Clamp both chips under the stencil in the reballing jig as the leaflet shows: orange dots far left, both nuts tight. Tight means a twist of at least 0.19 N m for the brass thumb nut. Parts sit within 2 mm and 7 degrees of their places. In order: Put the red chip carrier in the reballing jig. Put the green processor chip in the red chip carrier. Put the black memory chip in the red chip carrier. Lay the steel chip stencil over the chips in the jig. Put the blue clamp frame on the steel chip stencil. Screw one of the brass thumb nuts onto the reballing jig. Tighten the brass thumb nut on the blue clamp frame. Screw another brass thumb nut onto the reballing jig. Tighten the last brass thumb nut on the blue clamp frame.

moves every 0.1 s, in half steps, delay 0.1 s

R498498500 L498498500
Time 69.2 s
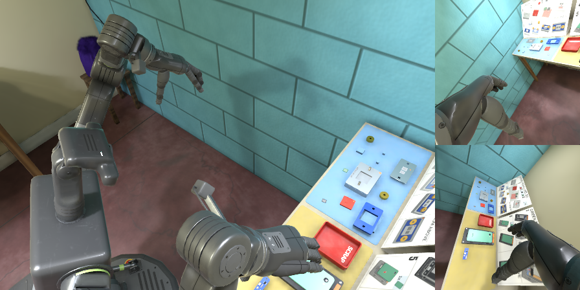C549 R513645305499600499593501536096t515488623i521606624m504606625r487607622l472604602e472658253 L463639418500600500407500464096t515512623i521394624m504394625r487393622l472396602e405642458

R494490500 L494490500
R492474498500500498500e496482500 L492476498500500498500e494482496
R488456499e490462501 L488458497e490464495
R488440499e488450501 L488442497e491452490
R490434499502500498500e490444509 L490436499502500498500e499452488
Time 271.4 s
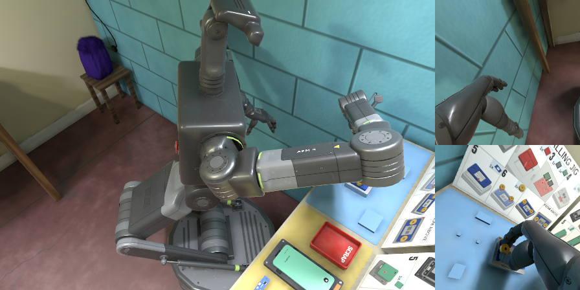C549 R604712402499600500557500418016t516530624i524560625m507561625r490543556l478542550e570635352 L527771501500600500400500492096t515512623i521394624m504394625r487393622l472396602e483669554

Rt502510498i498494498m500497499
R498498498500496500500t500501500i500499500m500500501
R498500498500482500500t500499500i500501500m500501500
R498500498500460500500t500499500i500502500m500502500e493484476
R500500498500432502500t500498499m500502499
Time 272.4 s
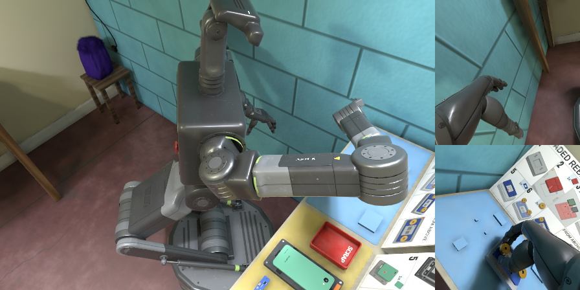C549 R604713402498600500596502473035t515521624i524570626m507571625r490542559l478541553e566632336 L527771501500600500400500492096t515512623i521394624m504394625r487393622l472396602e483669554

R500496500502384498500t500501500r500501503e460502420
R500496500502402500500r500500502l500500502e467488448
R500498498502416500500e476482471
R500498498502424500500
R502496498502432500500r500499501l500500502e491512478
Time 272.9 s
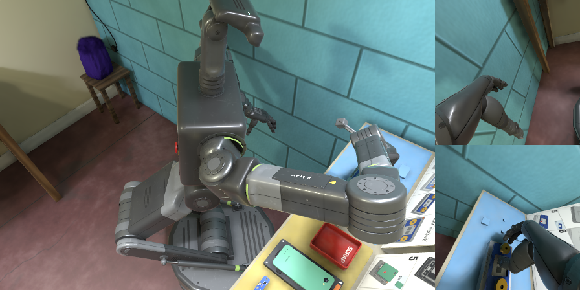C549 R603713403499600498585502553037t515521624i524573626m507573625r490542564l478540557e558631321 L527770501500600500400500492096t515512623i521394624m504394625r487393622l472396602e483669554

R502498498502436500500r500499501e499548472
R500498500502436500500r500499501
R500498498502432500500r500500501
R500498498500426500500
R498498498500418500500
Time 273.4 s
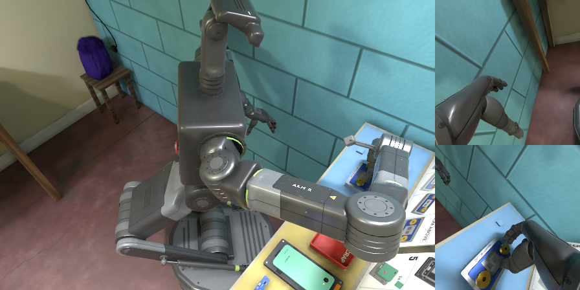C549 R603712403500600498538502592037t515521624i524573626m507573625r490540566l478540559e558641316 L527770501500600500400500492096t515512623i521394624m504394625r487393622l472396602e483669554

R496498500502408500500e528554533
R496498500502394500500
R498498500502382500500e546532584
R498500500500376500500
R500498498500374498500
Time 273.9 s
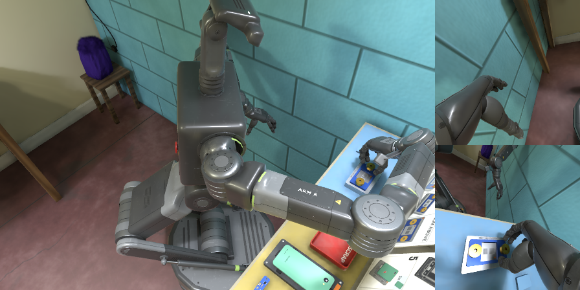C549 R602712402501600499460501592037t515521624i524573626m507573625r490540566l478540559e565653325 L527770501500600500400500492096t515512623i521394624m504394625r487393622l472396602e483669554

R498500498500376500500e536506618
R498498496498376500500
R498498498498376498500
R500498498498384498500e509488594
R500498496498402498500
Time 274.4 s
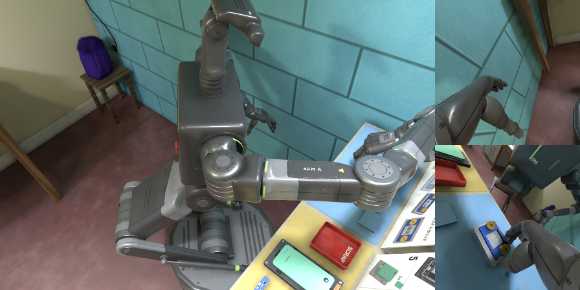C549 R603713401500600502401500512037t515521624i524573626m507573625r490540566l478540559e573656351 L527771501500600500400500492096t515512623i521394624m504394625r487393622l472396602e483669554

R502496496496430496500
R500498496496462498500
hold
hold
hold
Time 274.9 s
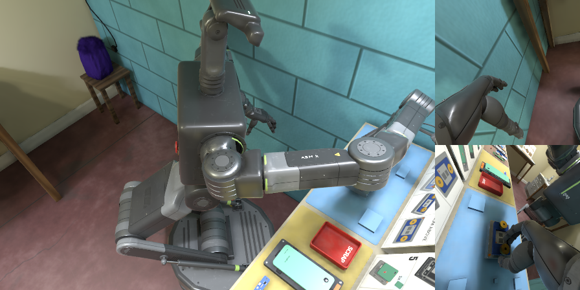C549 R603712401500600501408500461037t515521624i524573626m507573625r490540566l478540559e573654361 L527771501500600500400500492096t515512623i521394624m504394625r487393622l472396602e483669554

hold
Rt500505500i500494500m500495500
hold
Rt500505500i500494500m500495500
Rt500504500i500494500m500495500
Rt500504500i500494500m500495500
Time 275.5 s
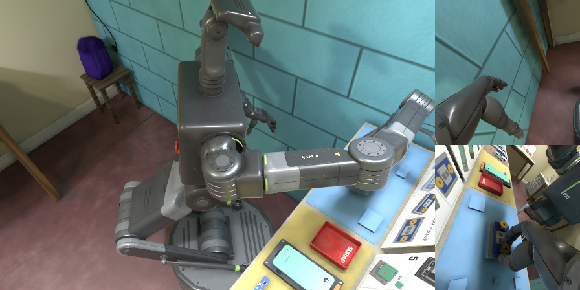C549 R603713401500600500408500462026t515526624i524566626m507567625r490540566l478540559e573654361 L527771501500600500400500492096t515512623i521394624m504394625r487393622l472396602e483669554

Rt500504500i500494500m500494500
Rt500499500i500493500m500494500
Rt500503499i499497499m499498499
Rt501511497i498494497m499496497r500500498l501500499
Rt502519494i498492496m499493496r500500497l501500497
Rt502521493i498490496m500491496
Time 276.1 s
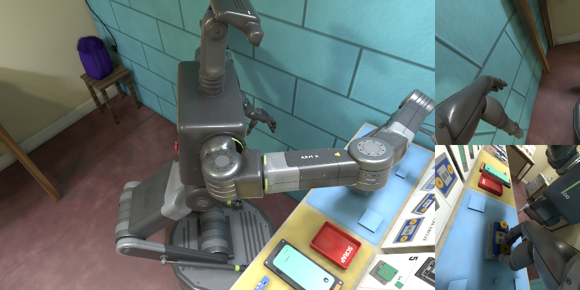C549 R603713401500600500408500462019t515528624i524561626m506562625r490540566l478540559e573654361 L527770501500600500400500492096t515512623i521394624m504394625r487393622l472396602e483669554

Rt501520494r500500497l501500497
Rr500500497
Rl500500498
R498498498502512498500r500500497l500500498
R498498498502538498500
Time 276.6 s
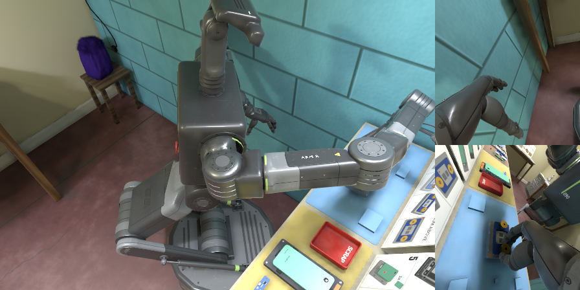C549 R603713401500600500408500462017t516529624i524561625m507562625r491540561l479540555e573654361 L527770501500600500400500492096t515512623i521394624m504394625r487393622l472396602e483669554

R498498498502570500500r500501497l500501498e500506464
R500498498500598500500
R500498498500614500500
R498498498500622500500r499501498l500501498e483504395
R500498498502626500500
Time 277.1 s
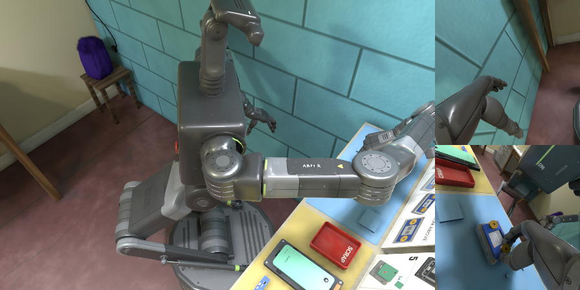C549 R603713401502600500402502521017t514530624i524561625m507562625r491541558l479541552e573656350 L527771501500600500400500492096t515512623i521394624m504394625r487393622l472396602e483669554

R500498498502624500500e464486384
R500498498502626500500r500502499
R500498498500626498500
R500498498502618498500e452464414
R500498498502602498500e461444444
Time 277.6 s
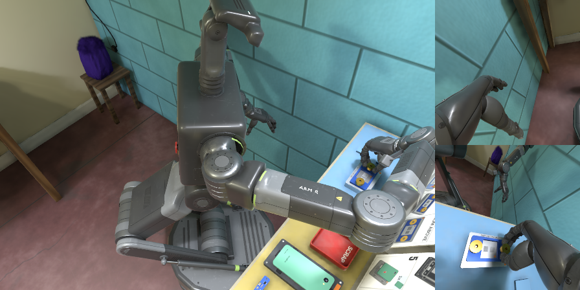C549 R602713402500600498469502595017t514530624i524560625m507562625r490543555l478542551e564653323 L527770501500600500400500492096t515512623i521394624m504394625r487393622l472396602e483669554

R500498498502590498500
R500498498500582498500e480422493
R500498498500572500500
R500498496500564500500t504518494
R500500496500560500500e495458512
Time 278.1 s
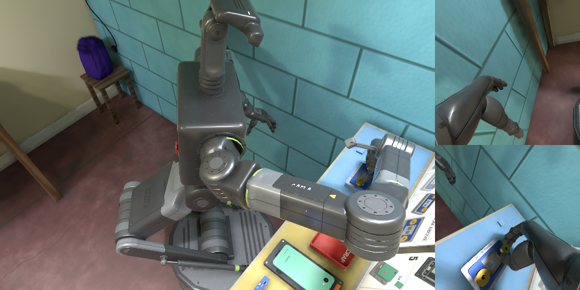C549 R603713403500600498543502590017t514530624i524560625m507562625r490543555l478542551e557637317 L527771501500600500400500492096t515512623i521394624m504394625r487393622l472396602e483669554

R498500496500564500500t503513496i499492498m499493497e502496506
R498500496500574500500t503515496m499492497
R500500496500582500500t503517495i498490497m499490496
R500498498500592500500t503517495i497489496
R500500498500608500500
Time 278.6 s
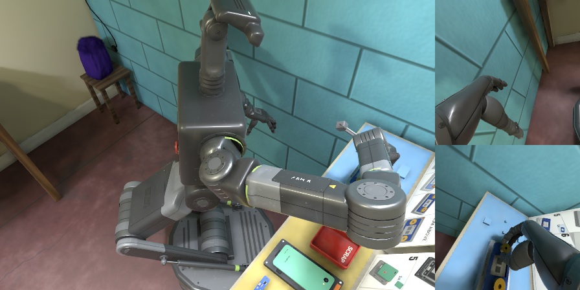C549 R603713403499600499585502553016t515531624i525561626m506562625r490543555l478542551e558633320 L527770501500600500400500492096t515512623i521394624m504394625r487393622l472396602e483669554

R500500498500620500500e540496584
R498498496500626500500t503518494
R498498496498626500500e538500610
R498500496498626500500
R498498496498614500500e525516595
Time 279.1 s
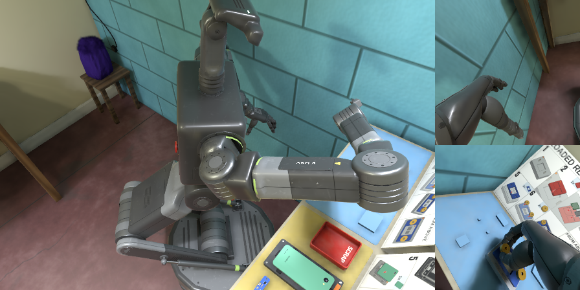C549 R604713403498600501592502461016t515530624i524561625m505561625r490543555l478542551e567634339 L527771501500600500400500492096t515512623i521394624m504394625r487393622l472396602e483669554

R498498496498592500500
R498500496498562500500
R498500496500532500500
R498498496500508500500t501510497i499494498m500496498
R498498496500496500500t500501500i500499500m500499500
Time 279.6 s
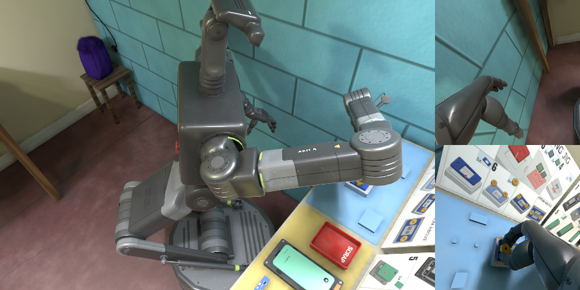C549 R604713402499600501546501411016t516530624i524561625m505561625r490543555l478542551e571637353 L527771501500600500400500492096t515512623i521394624m504394625r487393622l472396602e483669554

R498498496500482500500t500499500i500501500m500501500
R500498498500462500500t500499500i500502500m500502500
R500498498500436500500t500499500i500502500m500503500e490484458
R500498498502406500500t499498500i500503500m500503500e483480439
R500498498502386500500t499493500i500509500m500509500r500499502l500499501
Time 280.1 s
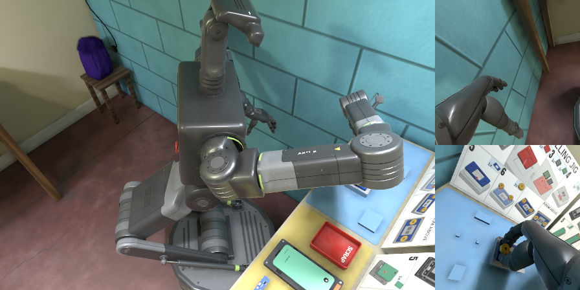C549 R604713402498600500565501424021t516527624i524563626m505563625r490543555l478542551e570636349 L527770501500600500400500492096t515512623i521394624m504394625r487393622l472396602e483669554

R498498498502378500500t499493500r500498506l500498505e469490401
R498498498502376500500t499496500m501506500r500498504l500499504
R498498500502376500500r500497504l501498504e457500400
R498496500502384498500r500498504l501499504
R498496500502402498500l501500504e467492446 Le502498500
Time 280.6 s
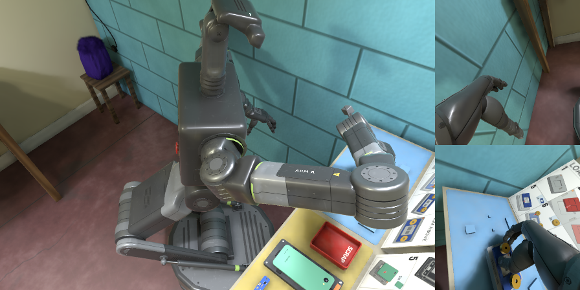C549 R603713402498600499599503513037t515520624i524572626m506572625r490541561l478540555e562634327 L527770501500600500400500492096t515512623i521394624m504394625r487393622l472396602e483669554

R498498498502416500500
R502496498502424500500r500500502e483484483
R502496498502430500500l500500501
R502496500502436498500r500501501
R502500500502438500500r500501501
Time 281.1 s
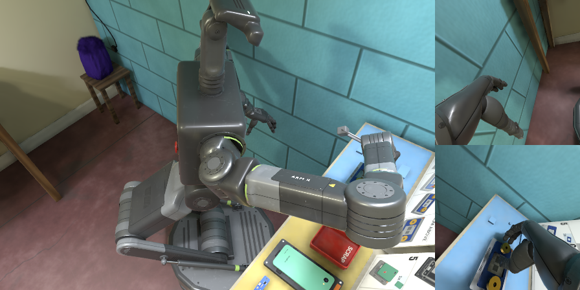C549 R603713402499600498566502575037t515521624i524572626m506572625r490539565l479539559e557632319 L527770501500600500400500492096t515512623i521394624m504394625r487393622l472396602e484668554

R502498498502438500500e507554486
R500500498500430500500
R496498498500420500500
R496498500502410500500e527562527
R498498500502396500500
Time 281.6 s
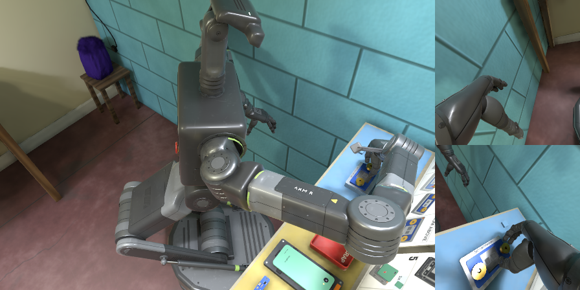C549 R603713402500600498516502599037t515521624i524572626m506572625r490540566l479539560e559645317 L527770501500600500400500492096t515512623i521394624m504394625r487393622l472396602e483669554

R498498500502384500500
R498500498500376500500e547530598
R498500498500376500500
R498498500500374500500e538504620
R498500500498376500500
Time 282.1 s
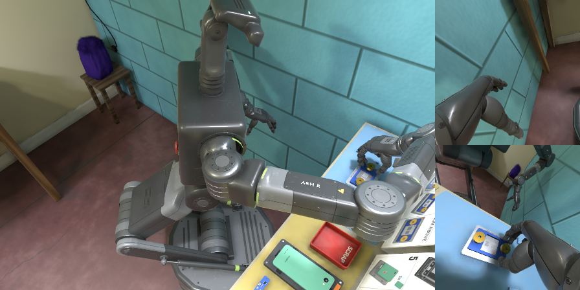C549 R603713401501600500429501570037t515521624i524572626m506572625r490540566l479539560e569654334 L527770501500600500400500492096t515512623i521394624m504394625r487393622l472396602e484669554

R500496498498376498500
R498496498498382498500e511490598
R498496496498400498500
R500496496496424498500
R500500496498456498500
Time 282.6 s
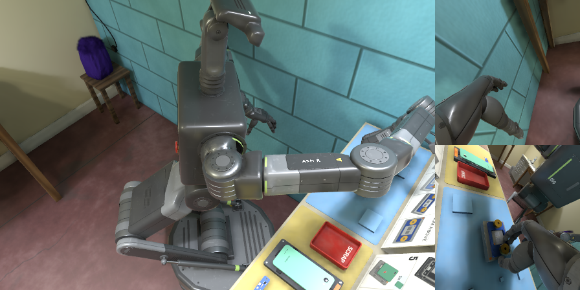C549 R603713401500600502402500480037t515521624i524572626m506572625r490540566l479539560e573654358 L527770501500600500400500492096t515512623i521394624m504394625r487393622l472396602e483669554

R500498498498482498500
R500498496
hold
hold
Rt500501500i500498500
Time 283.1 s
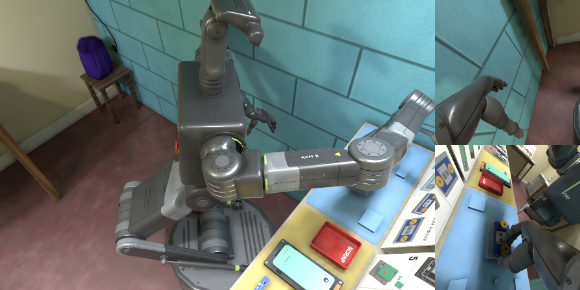C549 R603713401500600501408501461037t515521624i524572626m506572625r490540566l479539560e573653361 L527770501500600500400500492096t515512623i521394624m504394625r487393622l472396602e484669554

Rt500505500i500494500m500496500
Rt500505500
Rt500505500i500494500m500496501
Rt500504500i500494500m500496500
Rt500504500i500494500m500495500
Rt500499500i499494500m500495500
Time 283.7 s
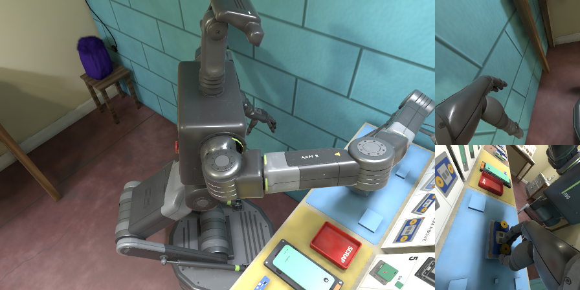C549 R603713401500600501408501461024t515526624i524564626m506567625r490540566l479539560e573653361 L527771501500600500400500492096t515512623i521394624m504394625r487393622l472396602e484669554

Rt500499500i499498500m500495500
Rm500495500
R500498498i500499499m500495500
Rt501507499i500495499m500498499
Rt501514497i499491498m500495497r500500498l500500498
Rt502521494i498488496m499491495r500500497
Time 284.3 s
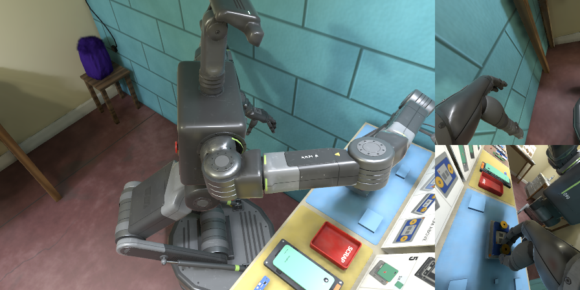C549 R603713401500600501408501462019t515527625i524561626m506561626r490540566l479539560e573653361 L527770501500600500400500492096t515512623i521394624m504394625r487393622l472396602e484669554

R500498500500520500500t502517495l501500497
R500498500500548498500r500500497e499502480
R500498500502580498500t502517495r500500497l501501498
R500498500502604498500t502518494i497488496r500500497l500500498e494504428
R500500500502620500500r500500497l500500498
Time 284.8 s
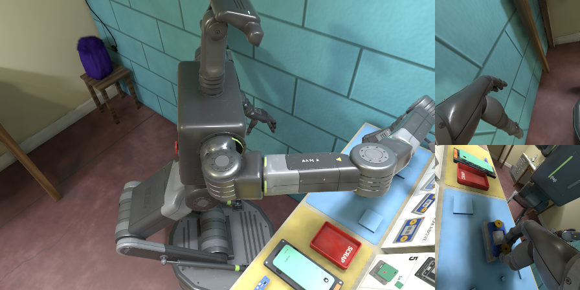C549 R603713401502600500400502497017t515529624i524560626m506561625r490540561l479540556e573654357 L527770501500600500400500492096t515512623i521394624m504394625r487393622l472396602e484669554

R500498500502626500500m500491496l500500498e480502389
R500498498502626500500i498487495r500501497l500501498e470494381
R500498498502626500500
R500498498502626500500t501517494l500501498e452478386
R502498496502626500500r499501499
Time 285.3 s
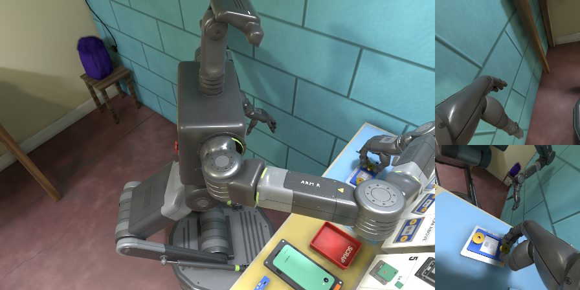C549 R602713402501600498446502584016t515529624i524560626m506561625r491541557l479541553e568654332 L527770501500600500400500492096t515512623i521394624m504394625r487393622l472396602e483669554

R502498496502616500500e454452424
R500498496502598498500e464438454
R500498496502588498500t501518495m500492497r500501499l500501499
R500498496502578498500e480416499
R500498496502568500500
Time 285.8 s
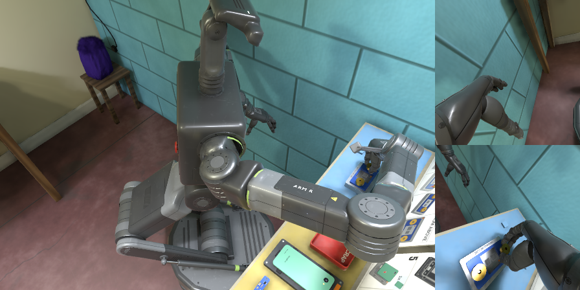C549 R603713403500600498529502596016t515529624i525560626m506561625r490542556l478542551e559642317 L527770501500600500400500492096t515512623i521394624m504394625r487393622l472396602e483669554

R500498496500560500500e492422530
R500498496500556500500e495450524
R498500496500560500500e501488510
R498500496500568500500e508526496
R500500496500578500500
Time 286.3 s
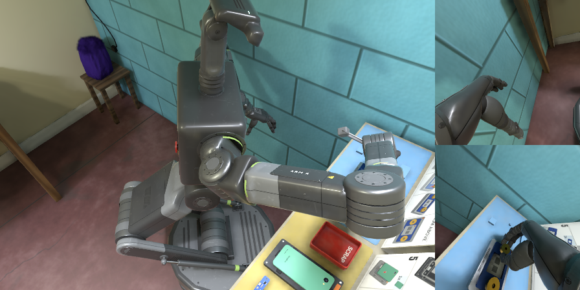C549 R603713403499600499568501573016t515529624i525560626m506561625r490542556l478542551e557628321 L527771501500600500400500492096t515512623i521394624m504394625r487393622l472396602e484669554

R500498496500586500500
R500498496500602500500
R500500496500616500500
R498500496500624500500e541498598
R498498496498624500500
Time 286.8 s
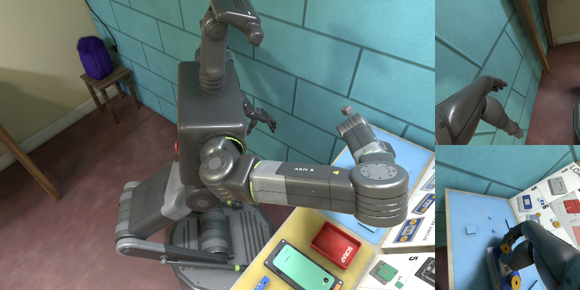C549 R604713403499600500600501495016t515529624i525560625m506561625r490542556l478542551e563633329 L527770501500600500400500492096t515512623i521394624m504394625r487393622l472396602e483669554

R498498496498624500500e532504609
R498500496498618500500
R498500496498596500500
R496500496498570500500
R498500496500538500500
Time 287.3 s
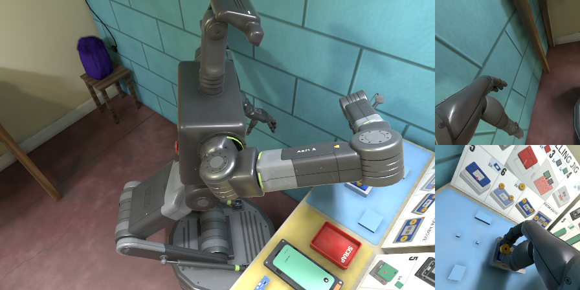C549 R604713402499600501555501417016t515529624i525560625m506560625r490542556l478542551e570635351 L527771501500600500400500492096t515512623i521394624m504394625r487393622l472396602e484669554

Rt501512496i498492497m500495498
R498498496500498500500t500503500i499498500m500499500
R498498496500486500500t500499500i500501500m500501500
R498498498500466500500t500499500i500502500m500502500e495488484
R498500498500442500500t500499500i500502500m500503500
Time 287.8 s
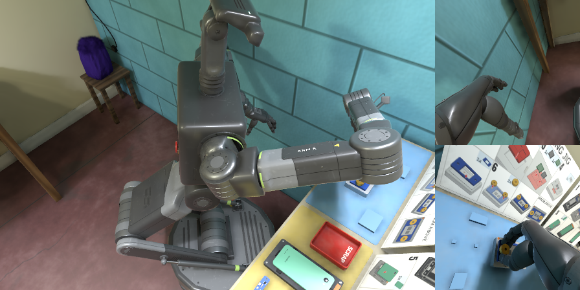C549 R604713402499600500551501414020t515527624i525561626m506561625r490542556l478542551e570636353 L527771501500600500400500492096t515512623i521394624m504394625r487393622l472396602e484669554

R498498498502412500500t500498500i500502500m500503500e483476437
R500498496502388500500t500494500i500509500m500508500r500499502l500499501
R500496498502378500500t500493500i500511500m500509500r500497503l501497503e469484401
R498498498500376500500t500496500i499508500r500499506l500499504
R498496500500376500500t501500500r500499504l500499503e459502400
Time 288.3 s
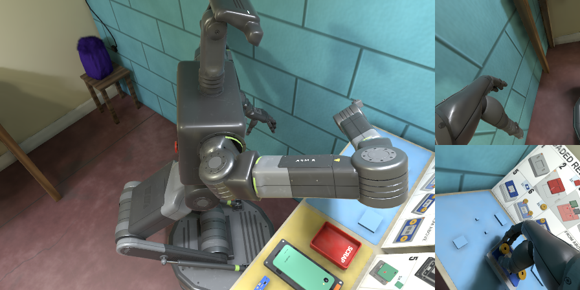C549 R604713402498600500597502477036t515520624i525571626m506571625r490540558l478540553e566632338 L527771501500600500400500492096t515512623i521394624m504394625r487393622l472396602e484669554

R498496500502382500500r500500503l500501504
R500496500502396498500t500501500r500500502l501499504e465496438
R500498500502412500500r500500502l501499504e474486463
R500498500502424500500r500500502
R502496500502430500500r500500502
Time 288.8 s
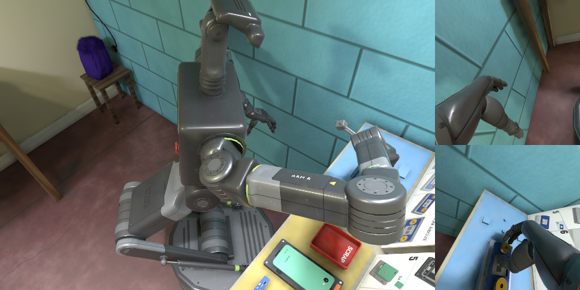C549 R603713402499600497580503560036t515521624i524573626m506572625r490540563l479539559e558632321 L527770501500600500400500492096t515512623i521394624m504394625r487393622l472396602e483669554

R502496498502434500500r500500502e497530478
R502498498502438500500
R500498498502436500500
R500500498500430500500
R500498498502422500500
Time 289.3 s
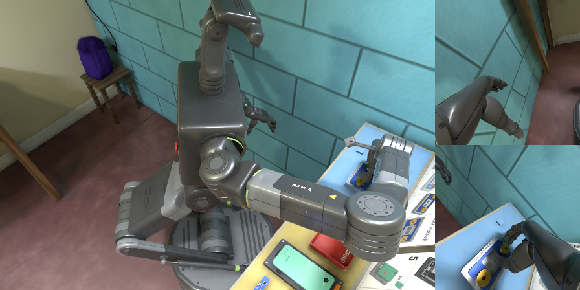C549 R603713402500600498537502593036t515521624i524573626m506572625r490540566l479539560e557639316 L527770501500600500400500492096t515512623i521394624m504394625r487393622l472396602e483669554

R498498498502414500500
R498498500502400500500e535548548
R498498500500386500500
R496498500500378500500
R496500500500374500500e544520608
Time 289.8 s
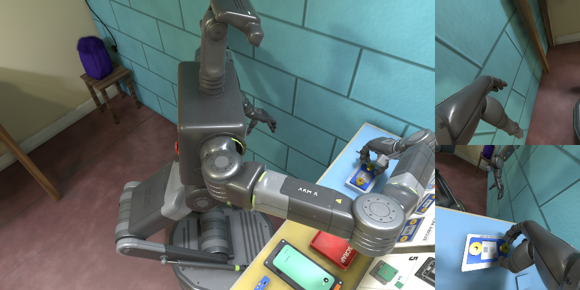C549 R603713401501600499458501591036t515521624i524573626m506572625r490540566l479539560e564653323 L527770501500600500400500492096t515512623i521394624m504394625r487393622l472396602e483669554

R498500500500374500500
R498498500500374498500e530498619
R498498498498376498500
R498498496498380498500e513488601
R500498496498394498500
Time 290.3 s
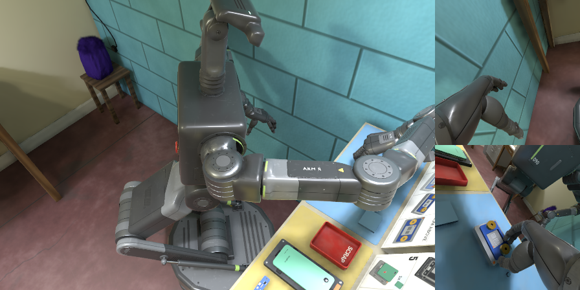C549 R603713401501600502401501511036t515521624i524573626m506572625r490540566l479539560e573656349 L527771501500600500400500492096t515512623i521394624m504394625r487393622l472396602e483669554

R500496496496414498500
R502498496496448498500
hold
hold
hold
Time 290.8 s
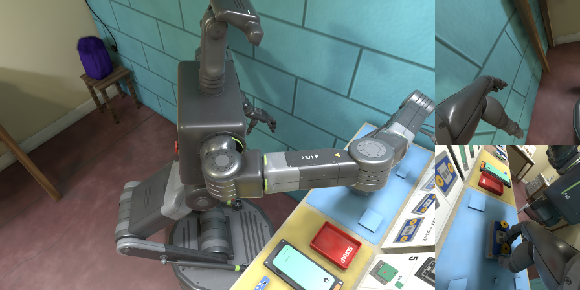C549 R603713401500600501408500462036t515521624i524573626m506572625r490540566l479539560e573654361 L527771501500600500400500492096t515512623i521394624m504394625r487393622l472396602e484669554

R498498498
hold
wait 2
Rt500505500i500494500m500495500
R498496498
Rt500505500i500494500m500495500
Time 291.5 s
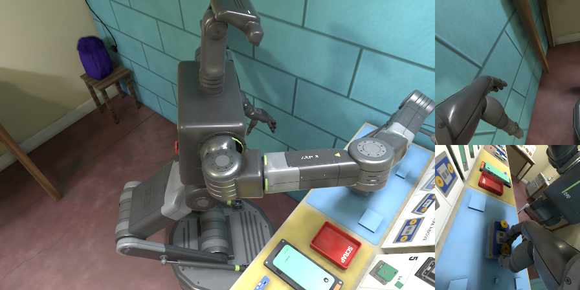C549 R603713401500600501408501462031t515523624i524570626m506570625r490540566l479539560e573654361 L527771501500600500400500492096t515512623i521394624m504394625r487393622l472396602e484669554

Rt500504500i500494500m500495500
Rt500504500i500494500m500495500
R498498498500504500500t500504500i500494500m500495500
R498498498500528500500t500499500i500493500m500495500
R498498498502556500500t500499500i500499499m500495500e501504472
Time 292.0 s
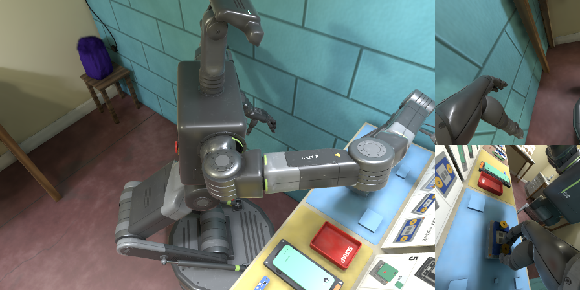C549 R603713401501600500407501464019t515528625i524562626m506563625r490540566l479539560e573654361 L527771501500600500400500492096t515512623i521394624m504394625r487393622l472396602e484669554

R498500498502588498500t501507498i499496498m500499499
R500498500500610498500t502516496i498494498m500496498r500501498l500500498e494504422
R500498500500620500500t502522494i498490497m499493496r500500497
R500498498502624500500t502521493i498489496m499491496r500500497l501500497e476498389
R498498498502624500500t502520494i498488496r500500497
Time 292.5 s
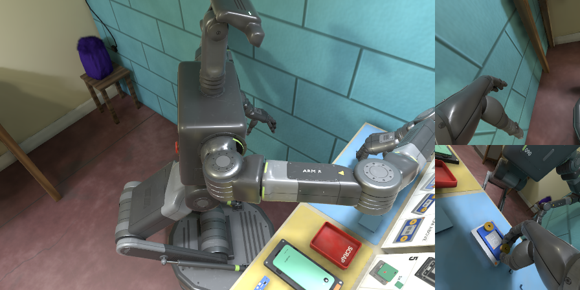C549 R603713401501600499410502543016t515530624i524561626m506561625r490540563l479539558e572655347 L527771501500600500400500492096t515512623i521394624m504394625r487393622l472396602e483669554

R498498498502624500500r500500497l501501497e458486384
R500498498502624500500t503519494r500500497
R500498498502622498500r500500497l500500498e451464406
R498496498502610498500r500501497l500500498
R498498496502596498500e466432460
